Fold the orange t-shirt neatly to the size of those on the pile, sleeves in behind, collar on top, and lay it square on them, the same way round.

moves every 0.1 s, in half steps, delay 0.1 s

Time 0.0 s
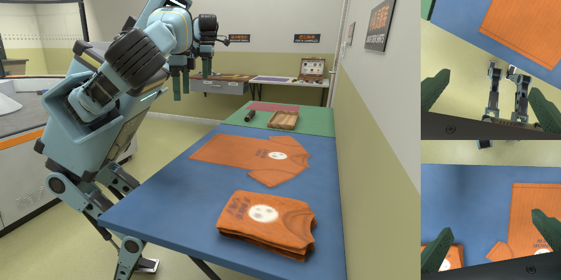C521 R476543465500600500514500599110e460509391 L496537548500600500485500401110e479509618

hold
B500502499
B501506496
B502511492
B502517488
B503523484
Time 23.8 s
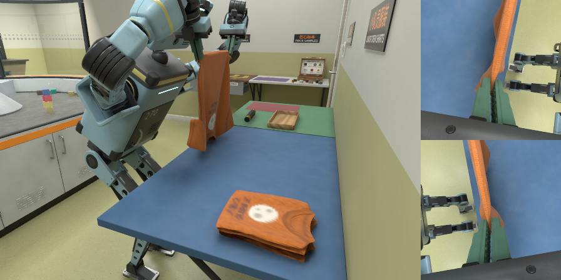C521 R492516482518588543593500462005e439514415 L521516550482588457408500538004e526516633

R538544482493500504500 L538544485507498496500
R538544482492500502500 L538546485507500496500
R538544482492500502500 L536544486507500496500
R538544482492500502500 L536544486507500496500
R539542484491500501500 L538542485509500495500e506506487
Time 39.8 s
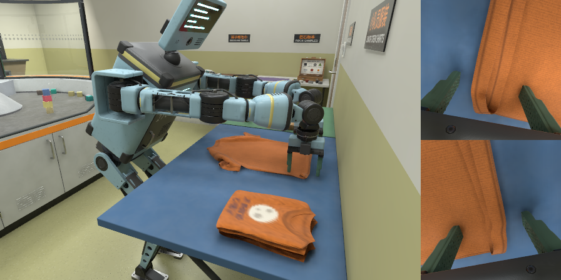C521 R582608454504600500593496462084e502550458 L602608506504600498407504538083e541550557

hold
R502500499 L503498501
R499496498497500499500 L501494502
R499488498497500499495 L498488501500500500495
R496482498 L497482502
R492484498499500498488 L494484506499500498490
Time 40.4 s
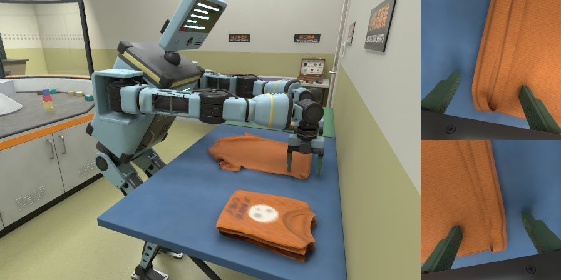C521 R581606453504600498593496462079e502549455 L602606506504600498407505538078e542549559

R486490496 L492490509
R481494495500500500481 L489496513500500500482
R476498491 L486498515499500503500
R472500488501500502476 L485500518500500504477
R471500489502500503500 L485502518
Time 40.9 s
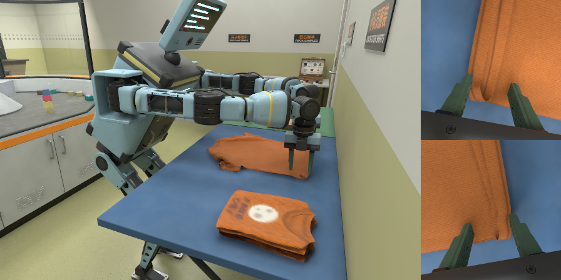C521 R576604452504600498592495462043e497548443 L599604509505600498407505538043e547549570

R472500491502500503486 L485502518502500503485
R475500493502500503500 L487502517502500503500
R481504495502500503500 L488506511500500504500
R487512498 L491512508
R493516500501500502500 L494516506501500502500
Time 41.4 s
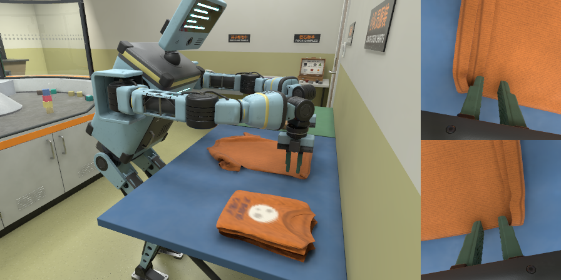C521 R570604450502600499593498462022e493549436 L595605513502600499407502538021e549550577

R496516500 L498514504
R497510499501500502497 L498510501
R498504501500500500497
hold
R500500500
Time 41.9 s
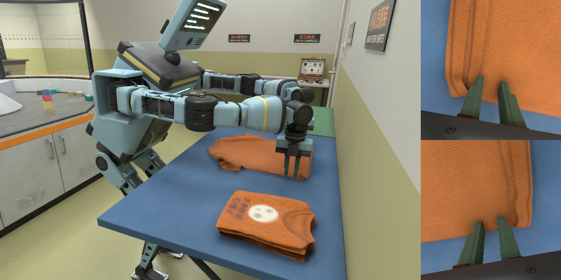C521 R569607450501600499593499462019e493550436 L595607514501600500407501538021e549551577

hold
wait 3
R500502500 L500502500
R500504500 L500504500
R500506500 L500504500
R500506500 L500504500500500500497
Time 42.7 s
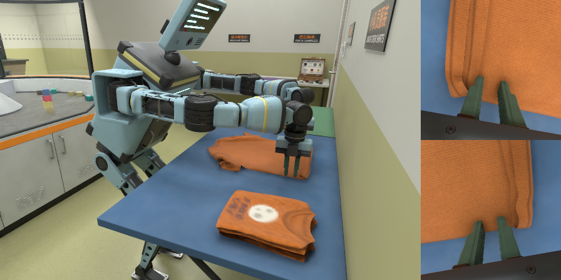C521 R569608450501600499593499462019e493550436 L595608514501600499407501538021e549552577

L500504500500500500509
R500504500 L500504500
R500506500 L500504500
hold
R500504500
hold
L500506500
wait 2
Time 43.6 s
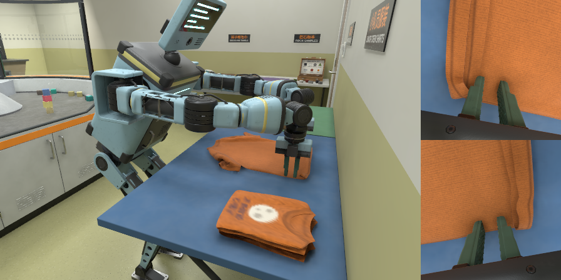C521 R569608450501600499593498462019e493550436 L595608514502600499407502538020e549552577

R502504499501500502509 L503504501501500502507
R503504498 L504504500
R506504499500500500509 L506504499500500500509
R508504498 L508504498
R509504495498500501508 L509504495500500500507
R509504495 L509504495
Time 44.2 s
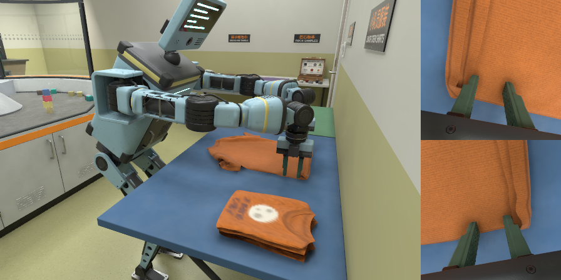C521 R571608449501600499593499462042e494550438 L596608513501600499407501538042e548552575

R509504495500500500508 L510504497500500500508
R509506495 L510504497
R509504495500500500508 L510504497500500500508
R510504497 L510504497
R508506498500500500507 L510504497500500500507
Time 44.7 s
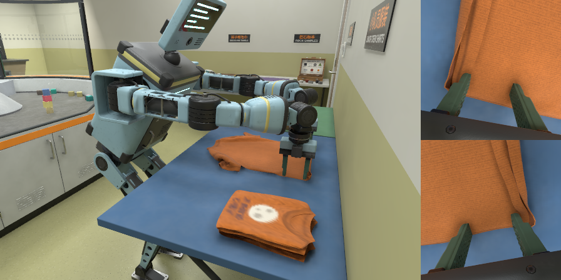C521 R573608448501600500593499462058e496550441 L598608513501600499407501538058e547552571

R509504495 L510504497
R509504495500500500508 L509504495502500499508
R510506497 L511502496
R510504497498500501508 L510504497500500500508
R509504495 L510504497
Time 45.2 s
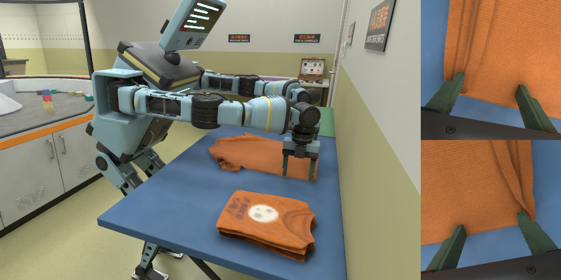C521 R575608447501600500593499462078e498550445 L600608512501600500407501538079e545551566

R509506495499500498508 L510502497499500498507
R509506495 L510502494
R507504496500500500508 L511504496502500499508
R509504495 L511504496
R509504495500500500507 L510502497499500498507
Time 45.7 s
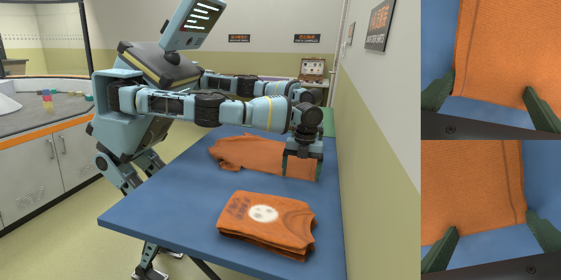C521 R577608447501600500593499462096e500550450 L602609511500600500407500537096e541551558

R510504497 L510502497
R510504497497500499508 L506502499501500497507
hold
L502504499
L502504499500500500500
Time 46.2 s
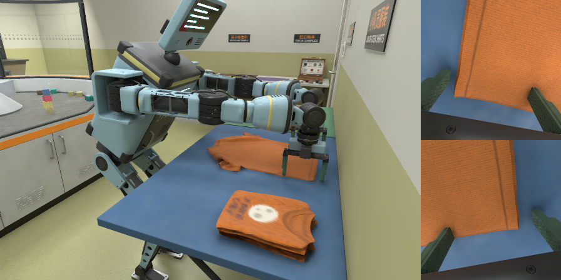C521 R578608446501600499593499462110e502551455 L603609510501600500407501537109e540551555

hold
hold
hold
R502496499499500498500 L503494498498500497500
R499486498500500496500 L500484500
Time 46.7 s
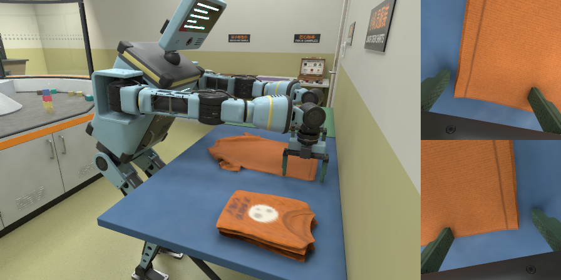C521 R578608446501600499593499462110e501550454 L603609510501600500407501537109e541551557

R492472502499500494500 L494472506497500495500
R484460505498500492494 L484462509497500495495
R470456508 L473458518498500497500
R456462512500500500488 L462462526499500498484
R441468513 L454468536499500503500
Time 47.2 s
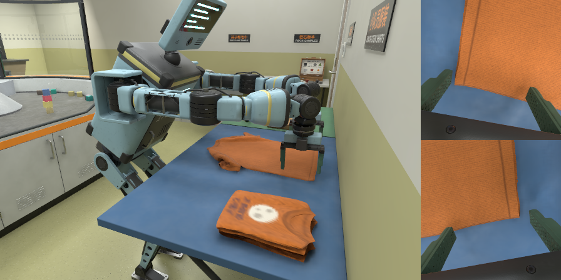C521 R573599447505600498592494462097e493545436 L599600513505600498407506537098e549548577

R432472514502500503484 L445472541500500504485e515488582
R424476516503500505500 L439476547501500506500e512488576
R420478518503500505485 L434478550502500508485e506492575
R416484518503500505500 L432484551e503498572
R418488517503500505489 L434488550501500506490e500502567
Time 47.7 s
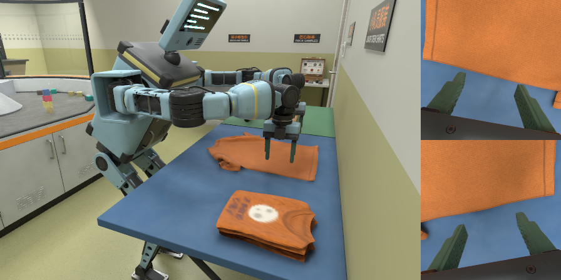C521 R554592451502600499593497462063e480542421 L584592525503600499407503538062e552545598

R420494518 L434496550e498502564
R425498518501500502491 L436500546502500503491
R426500520 L437500543
R427504521501500502492 L436502541499500503491
R429506520 L436506541
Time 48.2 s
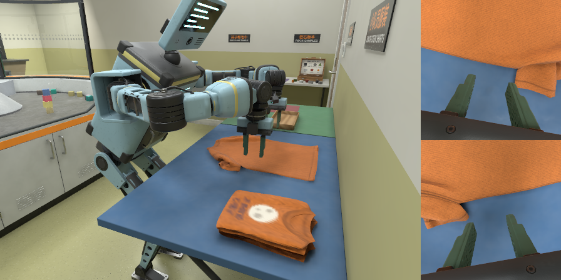C521 R533591456501600499593499462037e468543411 L566591538501600500407501538037e550546614

R429508520501500502494 L437510543501500502494
R433510520 L440510539501500502500e489502541
R439512519501500502497 L446512534501500502497e490500538
R453510515e476500486 L456512528
R467508510e483498491 L468510521
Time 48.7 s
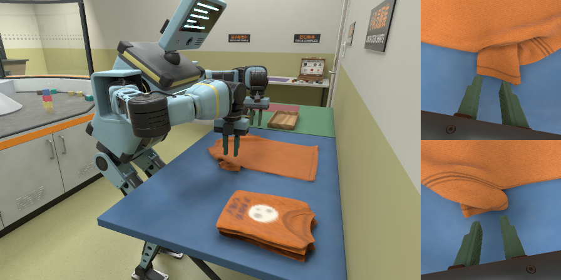C521 R514594461500600500593499462026e460544406 L550594549501600500407501537026e547548625

R481506507e490498494 L481506511
hold
L500500500
R500500500
hold
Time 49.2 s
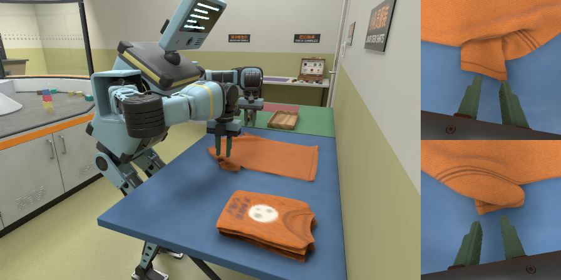C521 R511595462500600500593500462026e459544405 L547595550501600500407501537026e547548627

R500502500 L500502500
R498506501502500499503 L497506499498500501504
R497512502 L496512500
R497516502 L494516501500500500503
R495522503 L492520502
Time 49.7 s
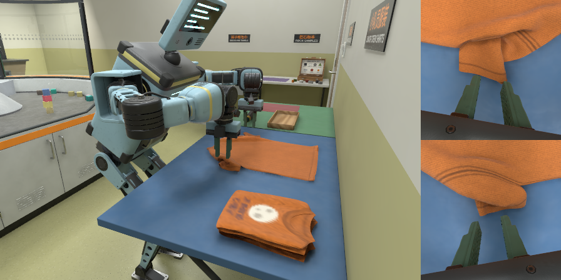C521 R511597462501600500593500462029e458545405 L546597550500600500407500537033e546549627

R493524504500500500504 L489522502500500500504
R493526504 L489524502
R493526504 L490526503
R492524502 L492524502501500502500
R494522501 L492522502501500502503
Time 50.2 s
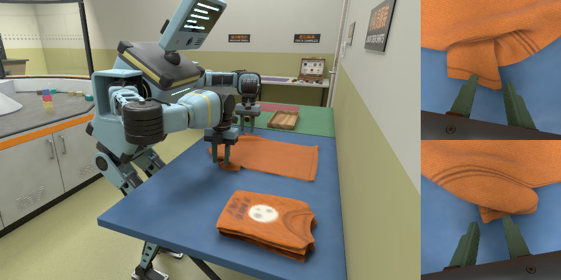C521 R509604463500600500593500462033e458548405 L544604551500600500407500537037e546552628

R495518503 L494516501
R497512502500500500503 L496512500
R498506501
L498504501
hold
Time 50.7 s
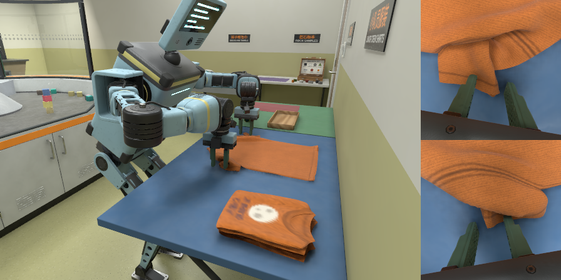C521 R508607463500600500593500462036e457550405 L543606551500600500407500537040e546554628

L500500500
R500500500
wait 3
R500502500 L500502500
R500504500 L500504500
R500506500 L500506500
R500506500 L500506500
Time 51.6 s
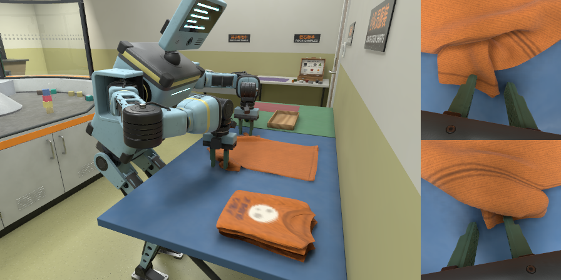C521 R508608463500600500593500462036e457550405 L543607551500600500407500537040e546554628

R500506500 L500506500
R500506500 L500506500
R500506500 L500506500
hold
hold
L500504500500500500494
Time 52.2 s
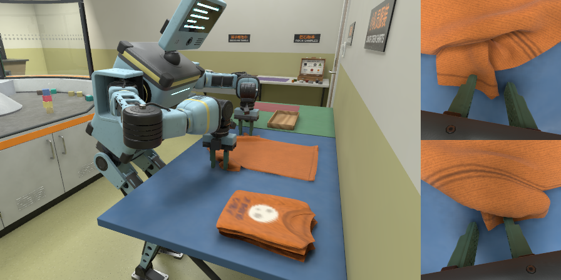C521 R508608464501600500593499462036e457551405 L543608551500600500407500537040e546555628

hold
hold
L499506503
R500506500501500502493 L499506503501500502493
hold
R500504500
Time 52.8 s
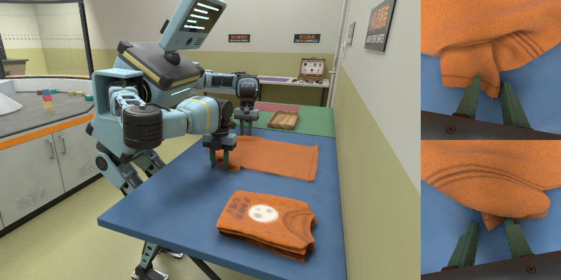C521 R508608463501600501593499462029e457551405 L543608551500600499407501537027e546555628

L498504501
R498506501499500503494 L498504501501500502494
hold
R497504499
hold
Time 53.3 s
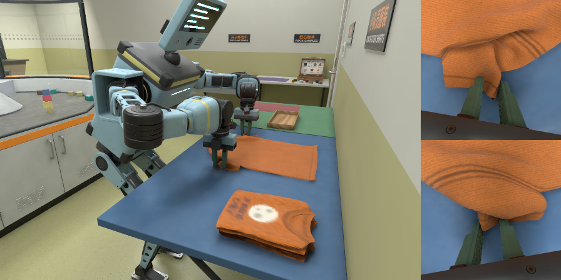C521 R508608464501600500593500462023e457551405 L543608551500600499407500537021e546555628

R498506501501500502492 L498506501501502502493
hold
hold
L501504502
R499504498500498500492 L501504502503500501493
R499504498500498500492 L498506501502500499493
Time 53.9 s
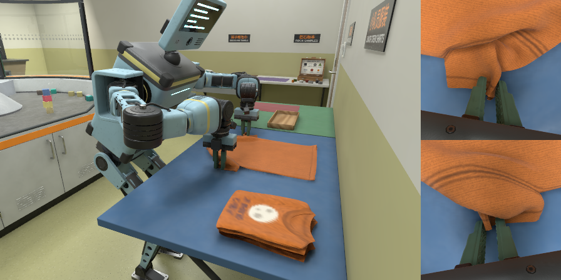C521 R508608464501600501593500462009e457551405 L543608551500600499407500538008e546555628

R498506501499500503495 L498506501
L498504501
L498504501501500502500
R499506498500500500500 L498506501
hold
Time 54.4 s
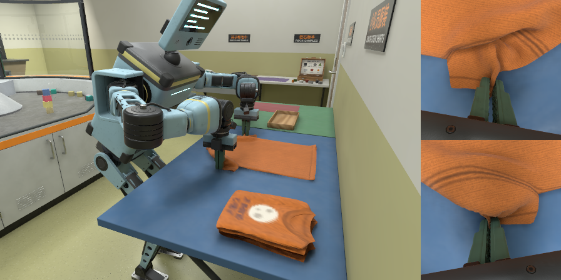C521 R508608464501600500593500462003e457551405 L543608551500600499407500538007e546555628

hold
R500504500 L501504502
hold
R500506500 L498506501
L498506501
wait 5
R499504498
hold
R500506500
L499504503
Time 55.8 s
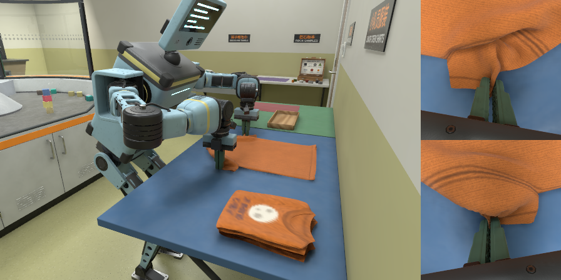C521 R508608464501600500593500462003e457551405 L543608551500600499407500538007e546555628

hold
hold
L500506500
hold
hold
R500504500
hold
R500506500
L498504501
hold
hold
hold
hold
R500504500 L501506502
hold
R500506500
hold
L500504500
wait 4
R500504500 L501506502
hold
R500506500
hold
L498504501
hold
L500506500
hold
hold
R500504500
hold
hold
R500500500 L501500502
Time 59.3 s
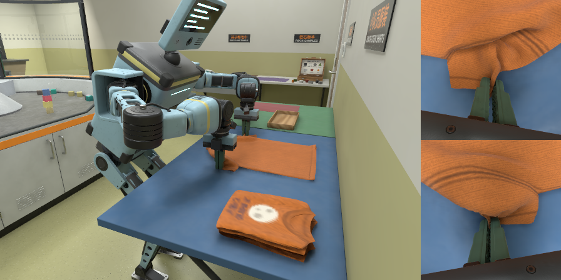C521 R508608464501600500593500462003e457551405 L543608551500600499407500538006e546555628

R499494498 L501494502
R499486498 L501488502
R501480497 L502480503
R500476496 L505476504502498499500
R500472493499502503500 L506474506503496501500
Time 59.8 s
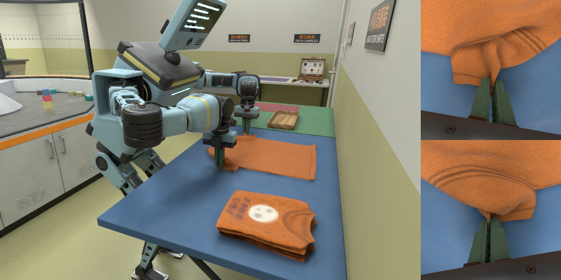C521 R508604463500600500593500462003e457549405 L544603551500600500407500537006e546553628

R500470488499506503500 L508472507501492502500
R501470486500512500500 L513472511500488500500
R498474480500518500500 L515476514500482500495
R497480479500522500500 L518480515500478500500
R499488478500524500500 L519488517500478500500
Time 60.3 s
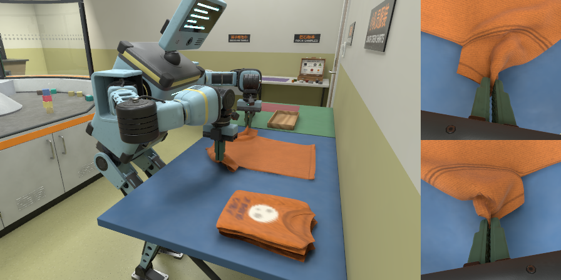C521 R508597458500600500586500449003e454546403 L547597555499600500403499523004e545550631

R498494476500524500500 L517496518500478500500
R495500475500522500500 L514502517500478500500
R494504478500520500500 L512504516500478500500
R494506482500516500500 L508506514500482500500
R495506487500512500500 L506506510500488500500
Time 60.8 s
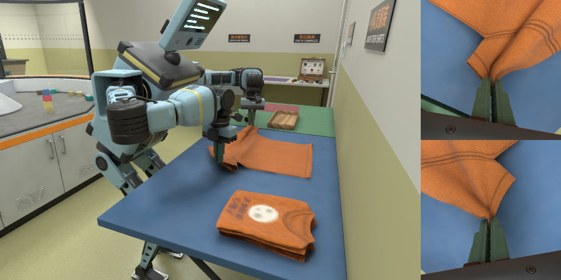C521 R507597453500600501576501435003e449546401 L550597559499600500400499506004e543550635

hold
R499502498498502501500
L501500502
hold
L500500500500498500500
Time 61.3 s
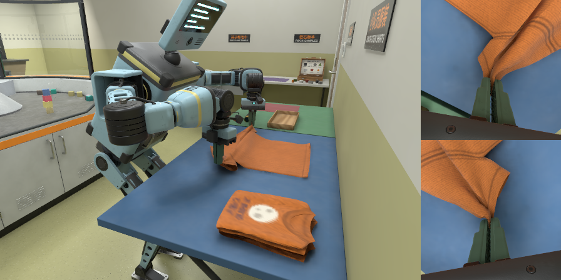C521 R507597452499600500574500433003e449547401 L551598560499600500400499504004e542550636

hold
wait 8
R497502499 L498502501
R494506501500502500500 L495504503
R490510503 L491508505501500497500
R489512504 L488512507
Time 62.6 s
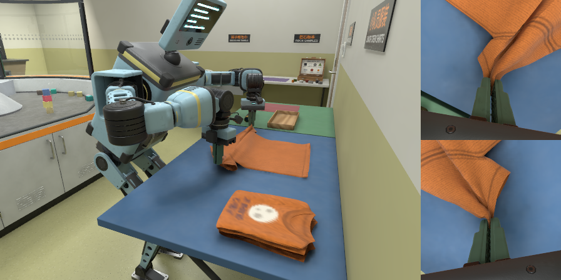C521 R505599452499600500574500433003e448547401 L550598560500600500400500503004e542551636

R487514505 L486516508
R487516505501500497500e489500497 L486516508e494500510
R486518504 L486518508
R486518504500500500500 L488518507
R489518504 L490518506
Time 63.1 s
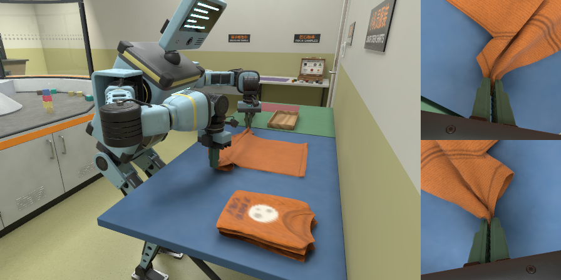C521 R502603453500600500574500433003e445548400 L546603562500600500400500503004e541552639

R490516503 L491516505
R494512501 L493512504
R496508500 L495508503
hold
hold
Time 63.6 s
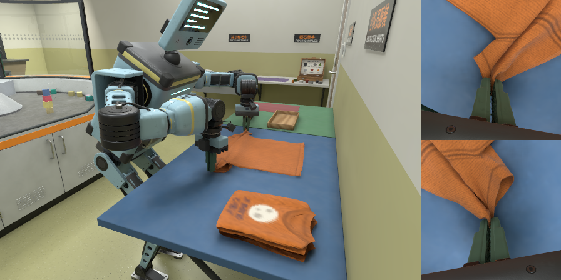C521 R500606454500600500574500433003e445549400 L544606563500600500400500503004e540553640

hold
hold
R500500500500500500510 L501500502500500500510
R500500500500500500527 L501500502500500500525
L500500500498500501500
R500496500 L499496498498502501504
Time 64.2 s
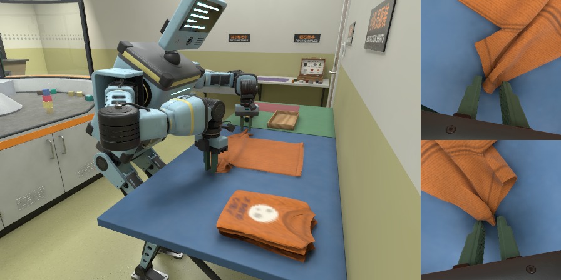C521 R500606454500600500574500433030e445549400 L545606563500600500400500503029e540553640

R499480503500498500500 L499480498
R499462503500496500500 L497464499500504500500
R500456504500494500500 L495458499500506500500
R500462507500492500500 L494462497500508500500
R501472513501492502500 L490472490501508502500
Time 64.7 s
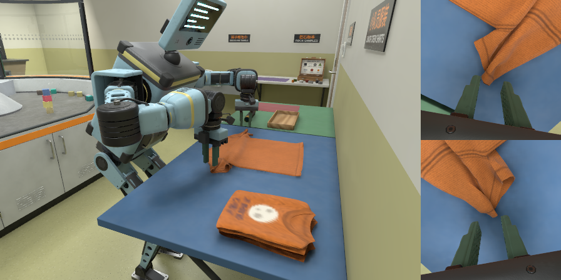C521 R500597455500600500577500437030e445546400 L543597562500600499400500509030e540550640

R501484522502490503497 L485484486502510503497
R504490530502488503500 L483490478502512503500
R504492539502488503496e539488515 L477492472500512504497
R507494549503486505500 L470492464501514506500e519492461
R508494558504484507497 L465494460502516508496e521492449
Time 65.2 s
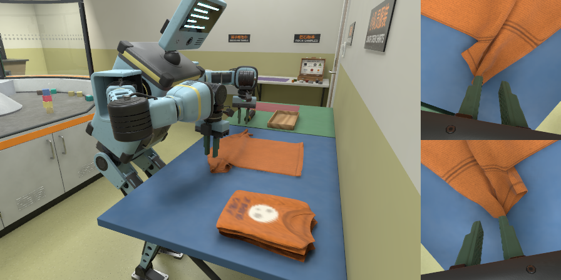C521 R501594466496600502584505446021e454544403 L537594555496600501402495521020e544549632

R507494565504484507500 L463496452502516508500e522496439
R508496569504484507496 L458496448502516508497
R509498568505484509500 L459496450502516508500
R509500564507484508500 L461498453501516509500
R507500552505488504500 L471500461500512507500
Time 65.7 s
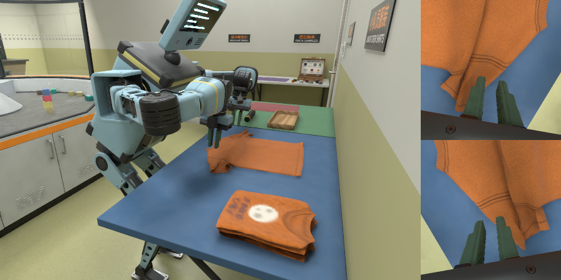C521 R503593482489599505590512459017e471544412 L527593543489599504407488534017e550549615

R503500537502492503500 L480500473500508504500
R502500520 L488500486
R501500506 L495500496501502502497
hold
hold
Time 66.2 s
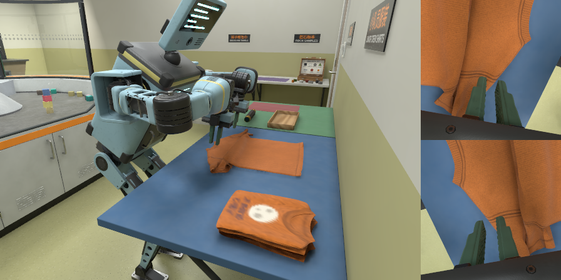C521 R503593487487599505591514462017e475544416 L524593539487599505408486537014e551549610

hold
hold
R497504495502498499500 L502504503499500498500
R496508489501498497500 L502508508498500497500
R494512482497500495500 L503514512497500495500
R492516479496500493500 L502518515496500493500
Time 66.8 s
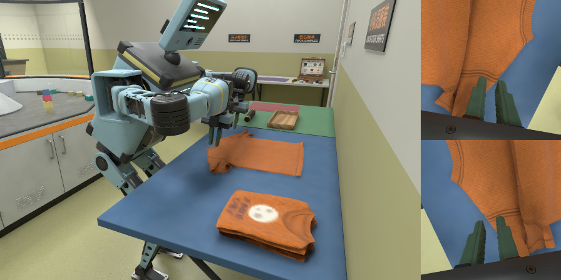C521 R502595484490599504592511462017e473545414 L525595541490599504408489537014e550550613

R491522477498498492500 L503522517497500490500
R490528478498498492500 L502526515497500490500
R492530482496500493500 L503530512498500492500
R495530487496500493500 L502532511496500493500
R497528490498500492500e489506493 L500530507496500493500e495508512
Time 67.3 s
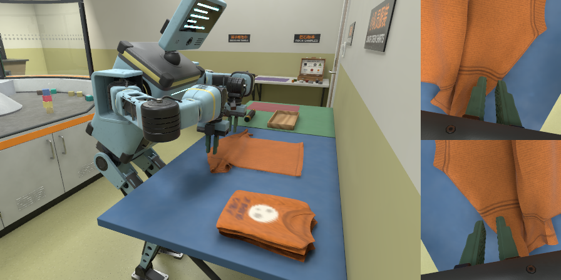C521 R501602480496600502593504463017e467549410 L526602544497600501407497538014e549554618

R497526495499500494500 L499526505499500494500
R498520497498500497500 L499520503
R499514498499500498500 L498516501499500498500
R500508500499500498500 L500510500
R500502500499500498497
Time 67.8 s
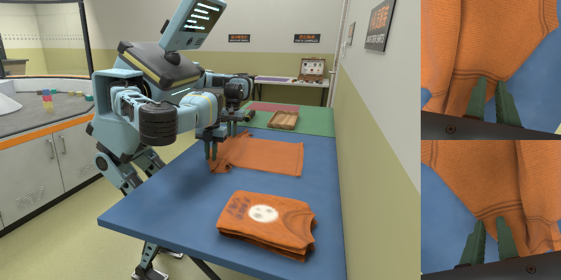C521 R500607479500600500593500463017e466550409 L525607545500600500407500537014e549555619

R500500500
hold
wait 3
R500502500
L500502500
R500502500
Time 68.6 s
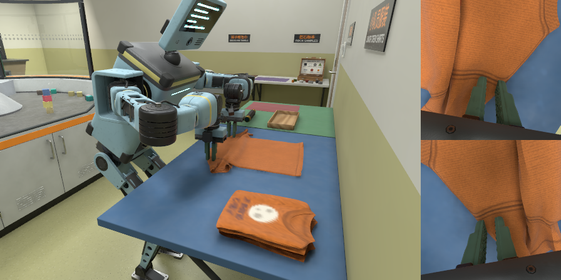C521 R500607479500600500593500463014e466550409 L525608545500600500407500537014e549555619

R500502500 L500502500
L500502500
R500502500 L500504500
R500504500
L498502501
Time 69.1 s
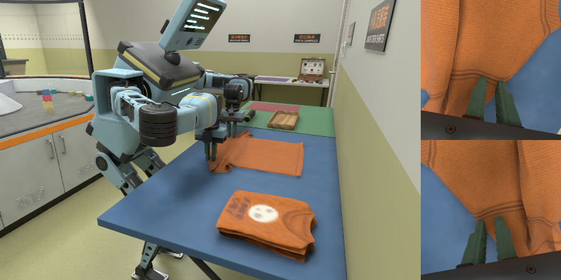C521 R500608479500600500593500463014e466551409 L525608545500600500407500537014e549556619

R497502502 L497502502
R493502504 L495502503
R489502504 L490502506
R485502506 L485502506
R482502508 L482502508
